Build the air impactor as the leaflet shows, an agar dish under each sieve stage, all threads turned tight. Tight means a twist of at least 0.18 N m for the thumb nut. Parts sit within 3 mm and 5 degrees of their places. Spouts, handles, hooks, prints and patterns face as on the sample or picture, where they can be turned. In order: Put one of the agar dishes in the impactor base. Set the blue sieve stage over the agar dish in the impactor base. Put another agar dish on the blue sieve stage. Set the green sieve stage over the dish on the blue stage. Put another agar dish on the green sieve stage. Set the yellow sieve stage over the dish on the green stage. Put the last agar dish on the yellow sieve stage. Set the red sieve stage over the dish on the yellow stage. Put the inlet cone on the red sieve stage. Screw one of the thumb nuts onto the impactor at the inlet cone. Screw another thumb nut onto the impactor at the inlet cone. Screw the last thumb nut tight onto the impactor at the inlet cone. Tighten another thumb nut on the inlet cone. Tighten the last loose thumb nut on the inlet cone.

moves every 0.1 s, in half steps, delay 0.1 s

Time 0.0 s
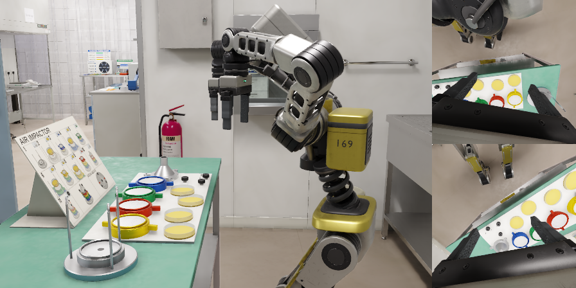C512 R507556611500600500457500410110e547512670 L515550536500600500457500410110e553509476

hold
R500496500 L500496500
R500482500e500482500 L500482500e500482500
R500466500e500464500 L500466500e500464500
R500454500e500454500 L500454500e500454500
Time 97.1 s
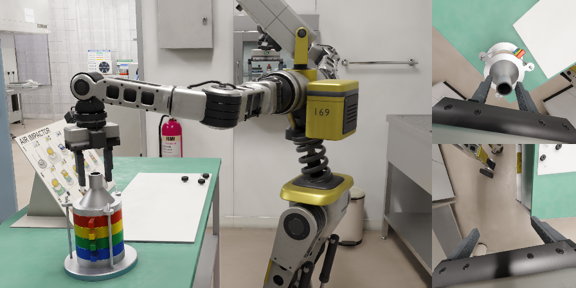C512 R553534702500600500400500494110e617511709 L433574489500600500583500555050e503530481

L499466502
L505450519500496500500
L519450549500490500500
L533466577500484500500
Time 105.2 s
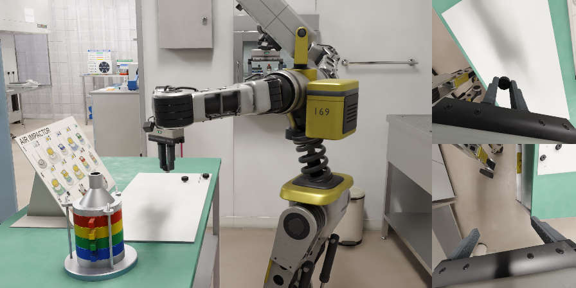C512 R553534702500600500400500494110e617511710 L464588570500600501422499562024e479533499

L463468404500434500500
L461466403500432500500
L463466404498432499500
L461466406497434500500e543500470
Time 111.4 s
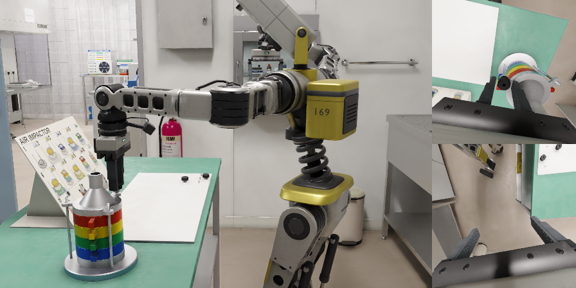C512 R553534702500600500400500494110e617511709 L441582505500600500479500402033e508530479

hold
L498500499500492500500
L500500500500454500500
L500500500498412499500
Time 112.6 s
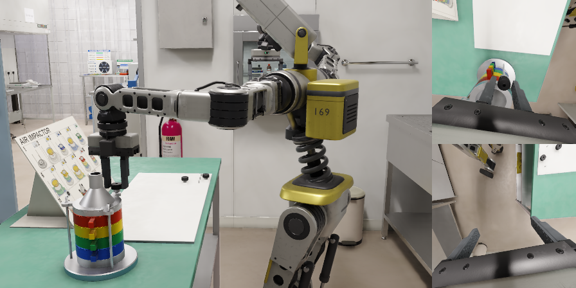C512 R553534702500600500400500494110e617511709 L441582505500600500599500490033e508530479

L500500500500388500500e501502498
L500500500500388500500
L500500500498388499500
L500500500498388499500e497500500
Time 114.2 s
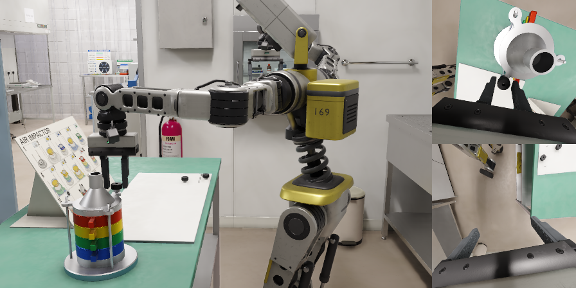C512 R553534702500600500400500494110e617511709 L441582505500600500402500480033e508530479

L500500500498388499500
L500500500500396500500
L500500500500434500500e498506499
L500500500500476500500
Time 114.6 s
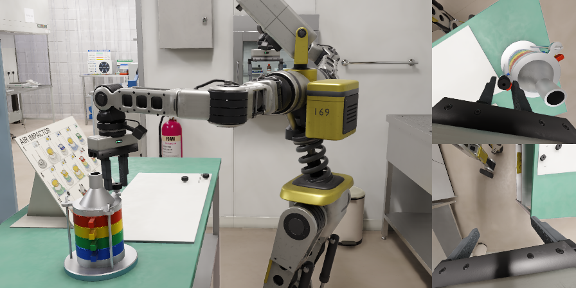C512 R553534702500600500400500494110e617511709 L441582505500600500435500424033e507529479

hold
L500500500500500500481
hold
hold
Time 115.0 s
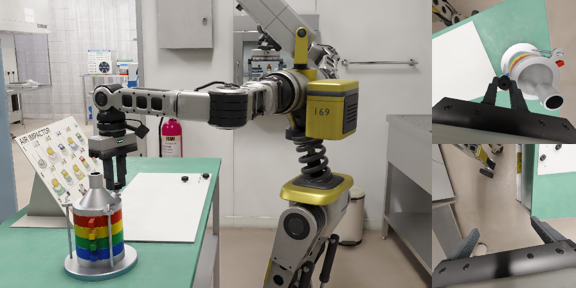C512 R553534702500600500400500494110e617511709 L440582505500600500439501421024e507530479

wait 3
L500500500500546500500
L500500500500594500500
L500500500500612500500
L498500499500612500500
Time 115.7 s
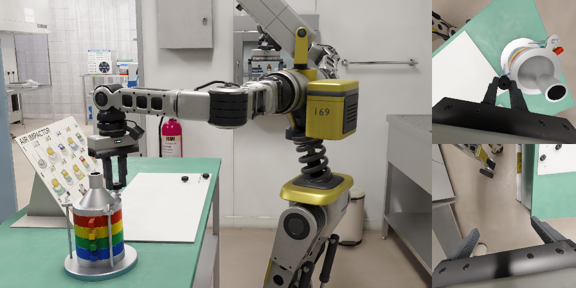C512 R553534702500600500400500494110e617511710 L441582505500600500411500454024e507529479

L498500499503612500500e498506499
L498500499503612500500
L498500499501612498500
L498500499501612498500
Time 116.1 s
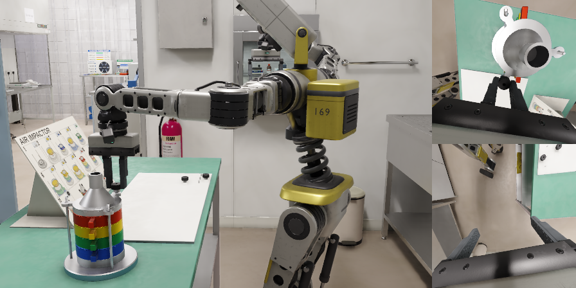C512 R553534702500600500400500494110e617511710 L441582505500600500403500525024e508530479

L496500499501612498500e497504500
L496500499501614498500
L496500499501614498500
L496500499501612498500
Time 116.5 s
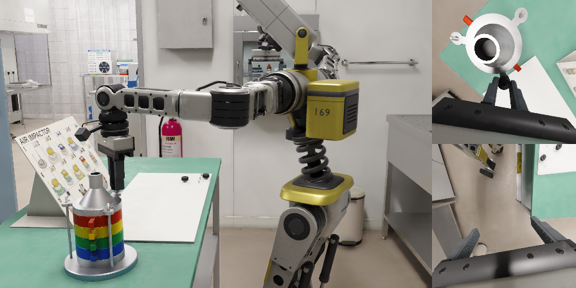C512 R553534702500600500400500494110e617511709 L441582505499600500454500589024e508530479

L494500501500612497500e494504501
L496500502500612497500
L496500502500612497500
L496500502500614497500
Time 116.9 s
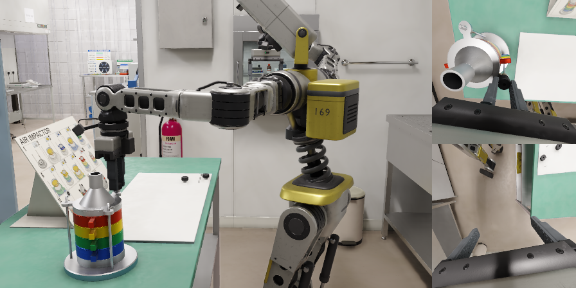C512 R553534702500600500400500494110e617511709 L441582505499600500534500594024e508530479

L496500502500614497500e490504502
L496500502500612497500
L496500505500612497500
L496500505500614497500
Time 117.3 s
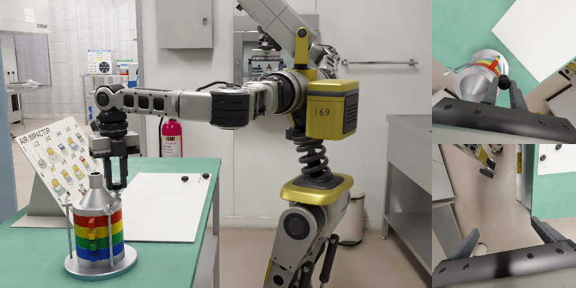C512 R553534702500600500400500494110e617511709 L441582505499600500593501537024e508530479

L497500503500614497500e494504501
L499500504500614497500
L499500504500612497500
L499500504500612497500
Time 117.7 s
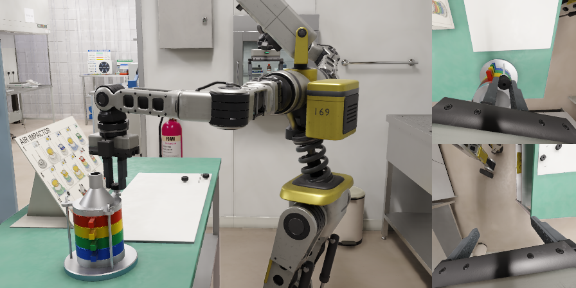C512 R553534702500600500400500494110e617511709 L441582505499600500590501456024e508530479

L499500504500614497500e494504501
L500500503500614497500
L500500503500614497500
L500500503500606497510
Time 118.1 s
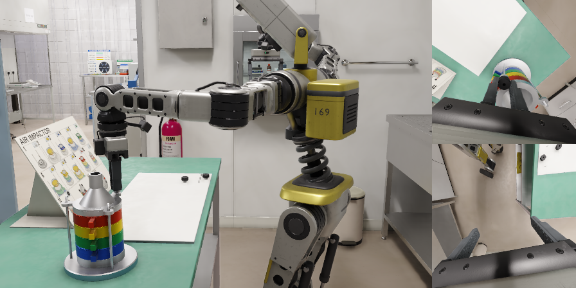C512 R553534702500600500400500494110e617511709 L440582505499600500517501402024e508530479

L500500503498566499509
L502500501498524499500
hold
L501500498500492497500
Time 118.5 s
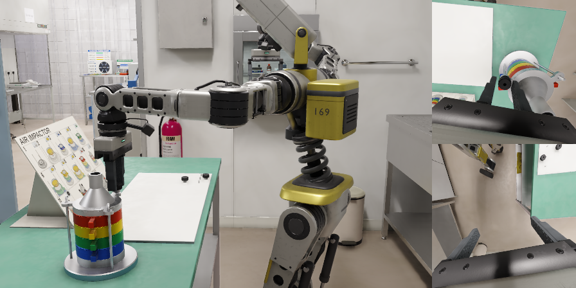C512 R553534702500600500400500494110e617511710 L440582505499600500477500403033e508529479

L498500499500452500500e497506500
L499500502500412500500
L500500500500392500500
L500500500498388499500
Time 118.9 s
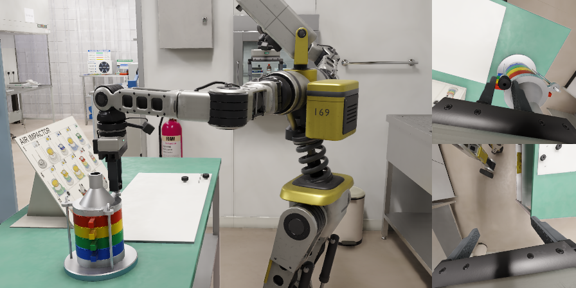C512 R553534702500600500400500494110e617511709 L440582505500600500521500402033e507530479

L500500500497388500500e498504499
L500500500499388502500
L500500500499386502500
L501500498500386500500
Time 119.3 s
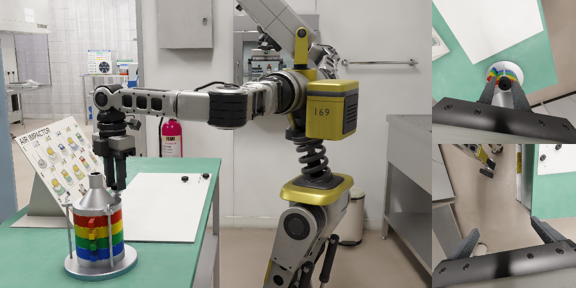C512 R553534702500600500400500494110e617511709 L440582505500600500581500441033e507530479

L500500500500388500500e498504499
L500500500500388500500
L499500502499388502500
L500500500499388502500
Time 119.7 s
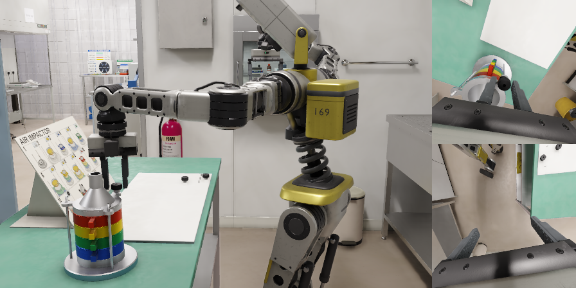C512 R553534702500600500400500494110e617511709 L440582505500600500598500520033e507530479

L500500500500388500500e501502498
L500498500500388500500
L500498500498388499500
L500500500498386499500
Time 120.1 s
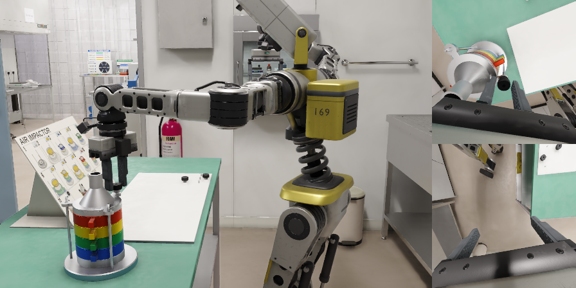C512 R553534702500600500400500494110e617511709 L440582505500600500551500586033e508530479

L500500500499386502500e498504499
L500500500499388502500
L500500500499388502500
L500500500500388500500
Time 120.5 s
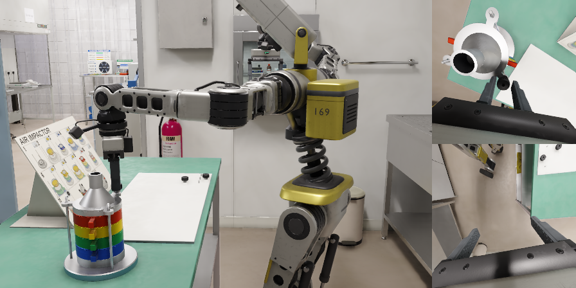C512 R553534702500600500400500494110e617511709 L440582505500600500470500595033e508530479

L500500500500388500500e497502500
L500500500498388499500
L500500500498388499500
L500500500500386500500e501502498
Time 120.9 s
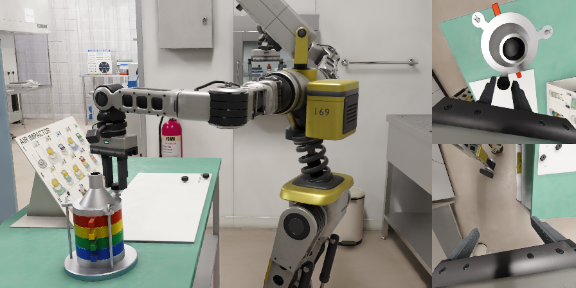C512 R553534702500600500400500494110e617511709 L440582505500600500409500542033e507530479

L500500500499386502500
L500500500499388502500
L500500500500388500500
L500498500500396500500e497502500
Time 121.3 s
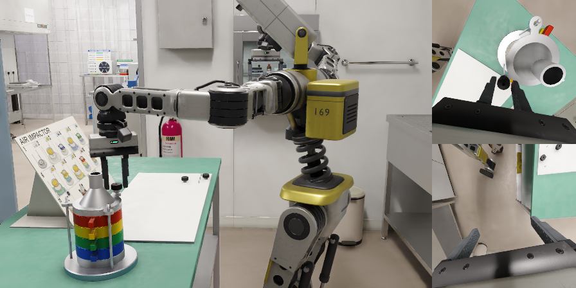C512 R553534702500600500400500494110e617511709 L440582505500600500413500451033e508529479

L500500500498434499500
L500500500500476500500
L500500500500496500500
L500500500500500500481
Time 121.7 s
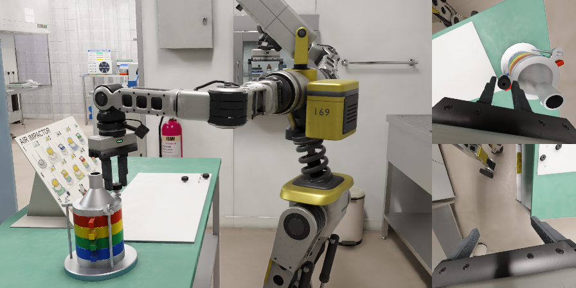C512 R553534702500600500400500494110e617511709 L440582505500600500439500421033e507530479

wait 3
L500500500
hold
hold
L500500500500546500500
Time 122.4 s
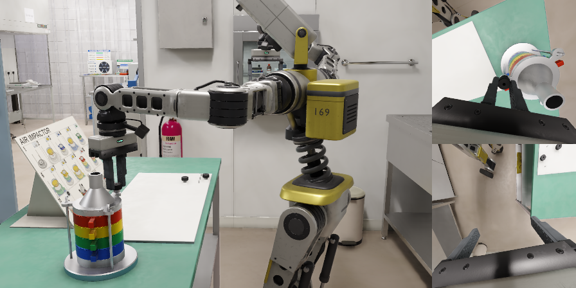C512 R553534702500600500400500494110e617511709 L441582505500600500439500421024e507530479

L500500500500594500500
L500500500500612500500e501502498
L500500500501612498500
L498500499501612498500
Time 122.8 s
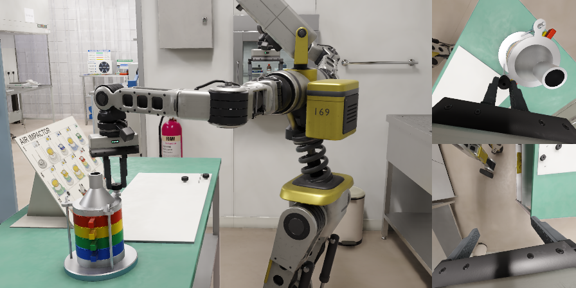C512 R553534702500600500400500494110e617511709 L441582505500600500401500484024e508530479

L498500499501612498500e498506499
L498500499501612498500
L497500500501612498500
L497500500503612497500
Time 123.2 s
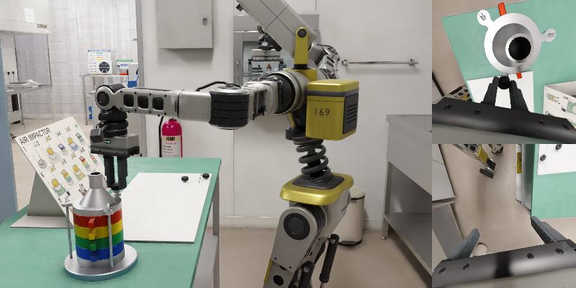C512 R553534702500600500400500494110e617511710 L441582505499600499416500554024e508530479

L497500500503614497500
L497500500501614498500e494504501
L497500500500612497500
L496500502500612497500
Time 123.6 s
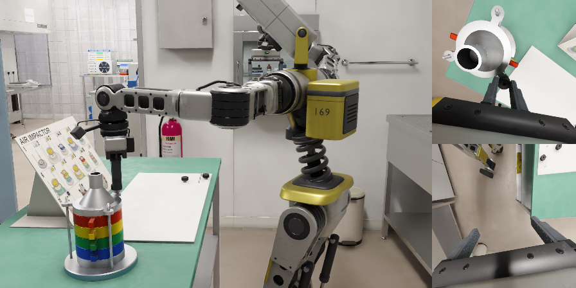C512 R553534702500600500400500494110e617511709 L441582505499600500494500600024e508530479

L496500502500612497500
L496500502500614497500e493502502
L496500502501614498500
L496500502501612498500
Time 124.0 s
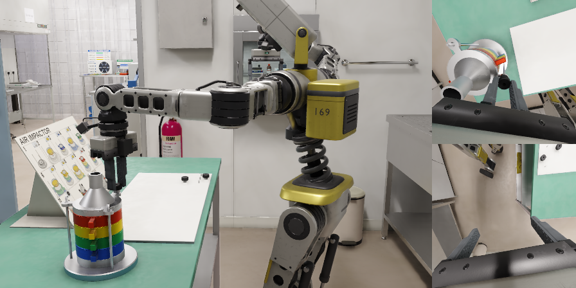C512 R553534702500600500400500494110e617511709 L441582505500600500562500578024e508530479

L497500503501612498500e494504501
L497500503501614498500
L497502503501614498500
L497502503501612498500
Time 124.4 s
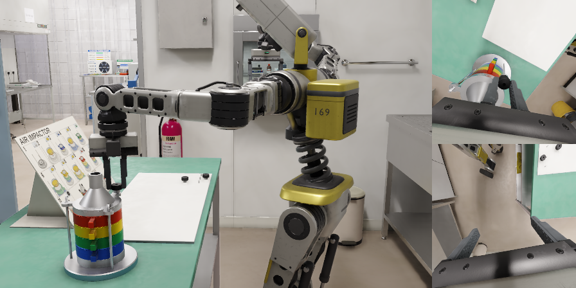C512 R553534702500600500400500494110e617511709 L441582505499600500600501506024e508530479

L497502503501612498500e494504501
L499502504500614497500
L499502504500614497500
L500502503500612497500
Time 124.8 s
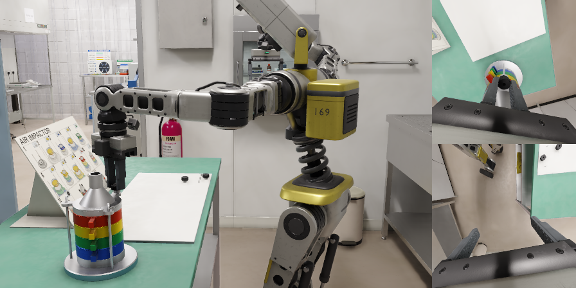C512 R553534702500600500400500494110e617511709 L441582505499600500572501430024e508530479

L500502503500612497500e494504501
L500502503500614497500
L500502503500606497510
L500502503500566497509
